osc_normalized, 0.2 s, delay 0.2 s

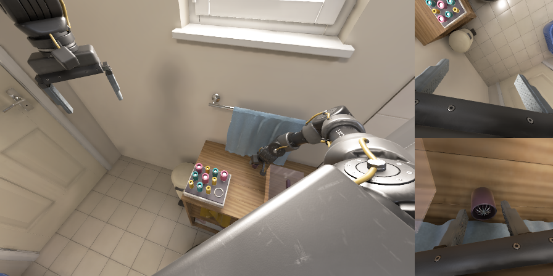R 421 -546 43, 31 -15 -94, 44 90 0, 56. L 556 64 625, 0 0 -100, 0 100 0, 110. Base. Camera 119 -37 867, 58 -31 -76, -47 -88 0

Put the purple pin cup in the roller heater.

[0.000, -0.001, -0.006, 0.000, 0.000, 0.000, -0.01, 0.000, 0.000, 0.000, 0.000, 0.000, 0.000, -1.00, 0.000, 0.000, 0.000]
